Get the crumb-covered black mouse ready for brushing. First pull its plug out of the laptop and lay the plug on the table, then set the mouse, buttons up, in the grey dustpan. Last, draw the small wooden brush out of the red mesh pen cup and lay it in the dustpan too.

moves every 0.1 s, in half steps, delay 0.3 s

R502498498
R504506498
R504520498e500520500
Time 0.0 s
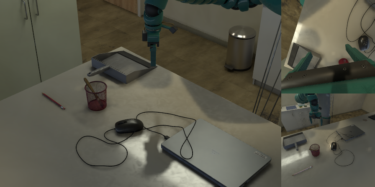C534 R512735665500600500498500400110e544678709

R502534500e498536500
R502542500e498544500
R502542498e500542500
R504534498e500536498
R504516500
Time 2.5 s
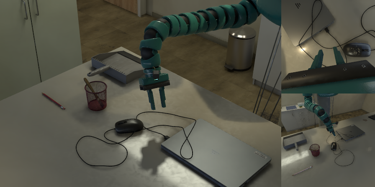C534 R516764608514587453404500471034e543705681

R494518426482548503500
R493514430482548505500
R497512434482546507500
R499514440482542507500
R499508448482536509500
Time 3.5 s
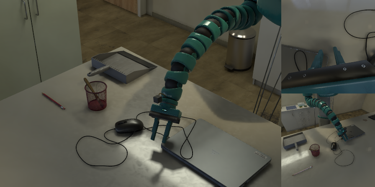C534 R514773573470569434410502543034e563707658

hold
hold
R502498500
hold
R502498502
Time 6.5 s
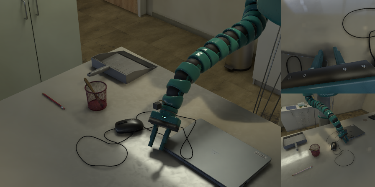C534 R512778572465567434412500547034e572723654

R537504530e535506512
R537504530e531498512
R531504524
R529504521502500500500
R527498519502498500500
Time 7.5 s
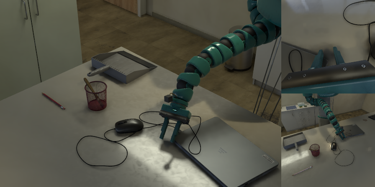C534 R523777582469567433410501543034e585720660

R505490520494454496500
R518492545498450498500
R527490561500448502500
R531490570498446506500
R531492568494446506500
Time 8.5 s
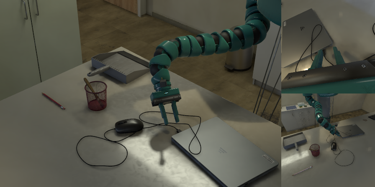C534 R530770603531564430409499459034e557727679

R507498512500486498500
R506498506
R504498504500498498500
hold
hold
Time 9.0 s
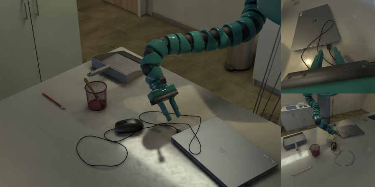C534 R532770606542563435416499445034e549725681

hold
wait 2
R506496498
hold
R504498500
hold
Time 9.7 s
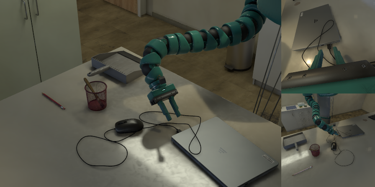C534 R532769606543562435417500445034e548725681

hold
R511516487
R519534471502500502500
R524540465
R520534469500502502500
R515526479
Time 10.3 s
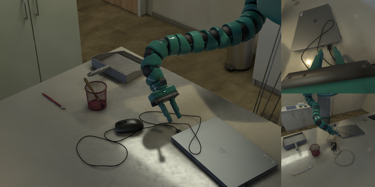C534 R534774602543563436417500445034e549727679

R513520489
R508510494
hold
hold
hold
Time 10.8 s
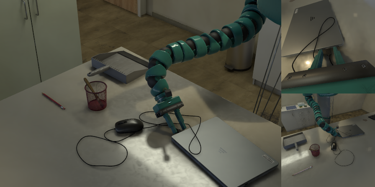C534 R537780598542563435416500445034e551730676

hold
R502498500500500500466
hold
hold
hold
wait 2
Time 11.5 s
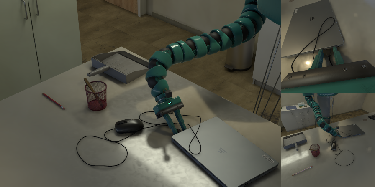C534 R537779597542563435416500445015e551730675

R493500514e493508512
R450498580e465518556
R409498646
R430496625
R487496551
R518498507
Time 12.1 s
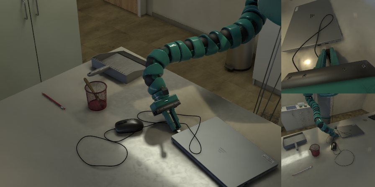C534 R525780616541563434416499446014e545733686

R518502501
R510504502
R502502504
hold
hold
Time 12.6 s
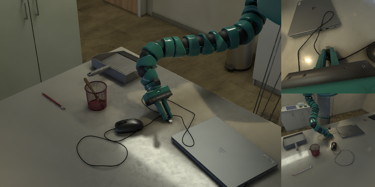C534 R527780619542563435416500445014e546735690

hold
R504498500500500500524
hold
hold
hold
hold
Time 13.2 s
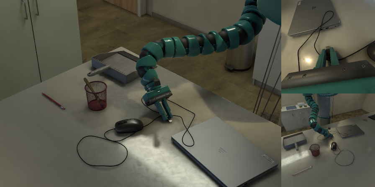C534 R527780619542563435416500445033e546735690

hold
R502498500
R502496500
R500482504
R498458510500500502500
R494442510497490514500
R490442505494476536500
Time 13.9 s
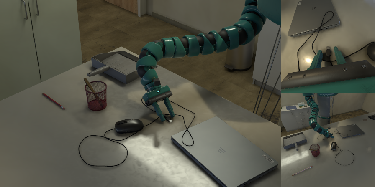C534 R526779619542563435416500445038e546734690

R486456499491464552500
R488474495489458560500
R488482491487454559500
R487484489489454560500
R487484489491454558500
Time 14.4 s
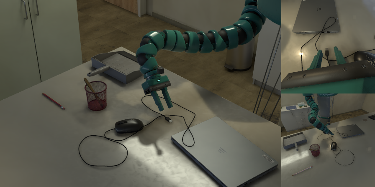C534 R523767620535571439432475431038e545730691

R488488491493450558500
R490488494495448556500
R490492498499448556500
R490494496501446554500
R492496494503444554500
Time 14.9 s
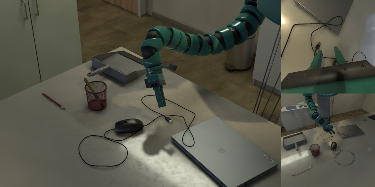C534 R519763618519581445490446417038e546730688

R490498496505444552500
R490498496508446550500
R488498495510446551500
R490498494512444551500
R490498494516442549500
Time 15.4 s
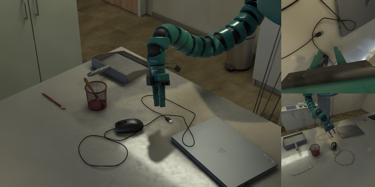C534 R516763617501588453561462430038e550728682

R488500493518442549500
R488500491520442547500
R488500493522442545500
R490496494524442545500
R490498496526442543500
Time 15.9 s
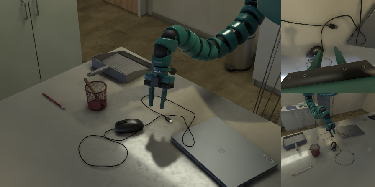C534 R513763615485591461594501466038e557729675

R490498494528442541500
R488496495532444542500
R490496494534444542500
R488494493534444540500
R488494495536446538500
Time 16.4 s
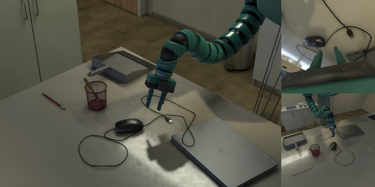C534 R509763613468590470589540522038e565730667

R490492496540446536500
R490492496542446536500
R490488494544448536500
R490488496546448534500
R492488496548448532500
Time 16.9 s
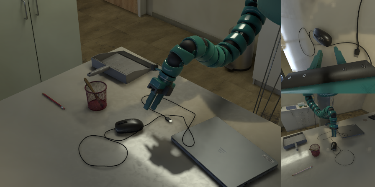C534 R506762611451584479548547574038e572731661

R490490496545454530500
R492490496541460526500
R494492498533470522500
R498494498523480517500
R498496500511488511500
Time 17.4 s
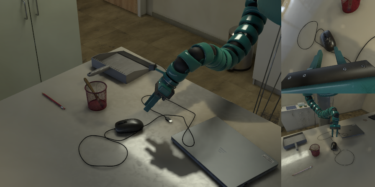C534 R502759610435575486497516599038e578733656

hold
R502498502500500502500
hold
hold
hold
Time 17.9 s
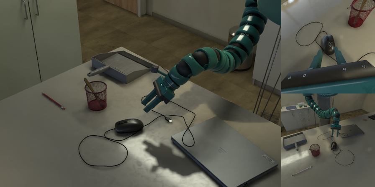C534 R501758609429570487483500599038e580736656

hold
hold
R502500502
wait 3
R490512498500500500538
R478526495502502500500
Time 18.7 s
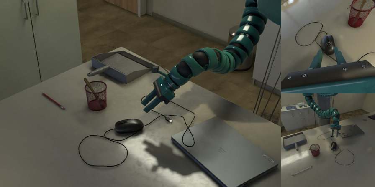C534 R501759609429569488483500599038e580736656

R472536495
R472534493500502500500
R470538493e486484495
R470542495
R472544497
R472542499
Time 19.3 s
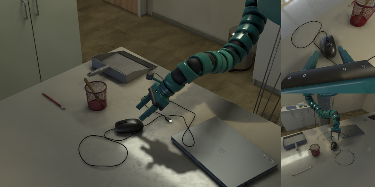C534 R494768607429570490485499599076e577733654

R480536499498500502500
R488524499
R498514500
hold
hold
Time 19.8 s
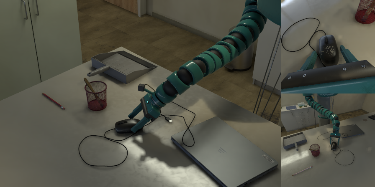C534 R488779606429569490485499599076e572729653

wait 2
R502498502500500500460
R504498502500500500460
R504498502500500500460
hold
R502498502500500500460
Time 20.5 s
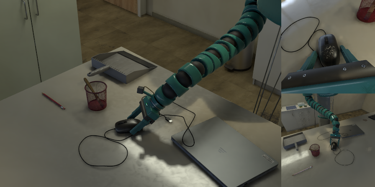C534 R487779606429569489485500599076e572729653

R502498502500500500490
R502484504500500500490
R504458508498500500490
R507442528498506500500
R509446559500514500500e517518515
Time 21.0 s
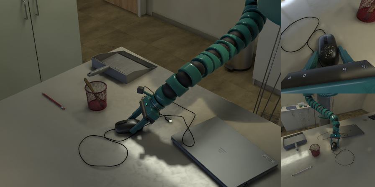C534 R487779606429570490485500599063e572729653

R508456582502520498500e511520525
R509468601502524498500e506526532
R511476609502528498500e504526538
R510482615502528498500e496526544
R508480617502528498500
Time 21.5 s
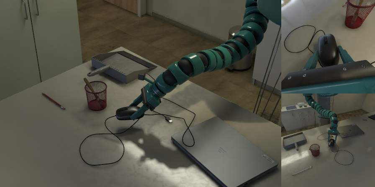C534 R489767619429570496495500600063e575734659

R504486622502528496500
R496488620502528496500e477506557
R488492620502528496500e483486555
R482488617500528498500e483476551
R476490617502528498500e475490553
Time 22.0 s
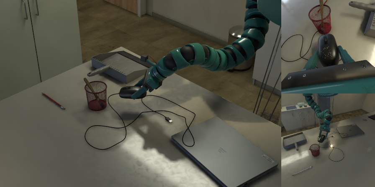C534 R490763652432572515520499598063e572741674

R470496615502526500500
R468498613502524500500
R469498611502522500500e461504554
R469498611502520502500e459510560
R469502611502520504500
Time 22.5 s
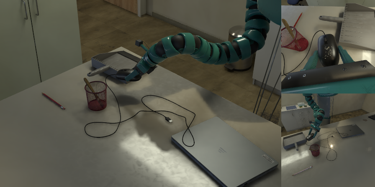C534 R484761679438572530541498591063e565739688

R471504609502518504500e465520568
R475506605500514504500e464522576
R483510597500512504500
R490508584500510504500
R495502560500506502500
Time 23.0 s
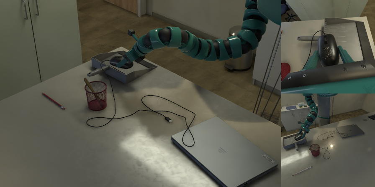C534 R475762711443570542557498582063e555743706

R498502540498504502500
R499502518
hold
R502496498
hold
